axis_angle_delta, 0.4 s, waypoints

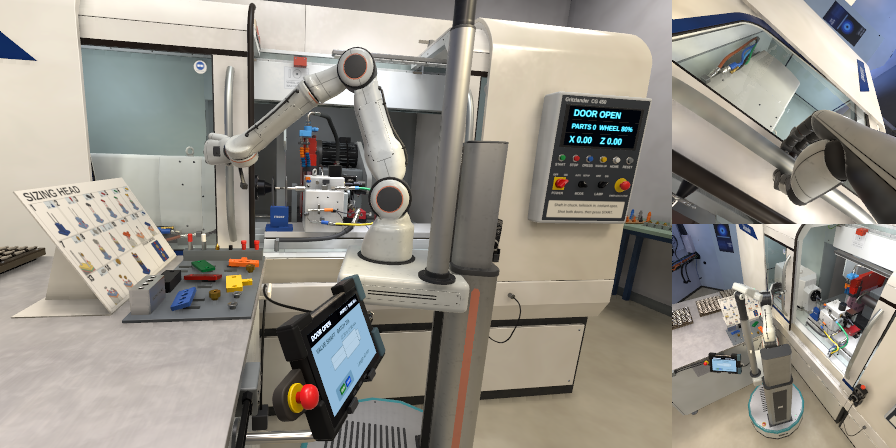R 666 -281 1260, 6 -100 0, 100 6 0, 20, tips 22 53 173, 30 94 178, 6 95 178, -18 95 173, -39 98 155. Base. Camera 101 945 1273, 12 -97 -20, -99 -13 4

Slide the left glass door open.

position: 10.3 2.8 0.0; rotation: -0.02 -0.02 1.00 9.9; gripper: 0.7; thumb: 0.2 1.1 -0.4; index: 0.0 0.0 0.0; middle: 0.0 0.0 0.0; little: 0.0 -0.1 0.0
base: 0.0 0.0 0.0
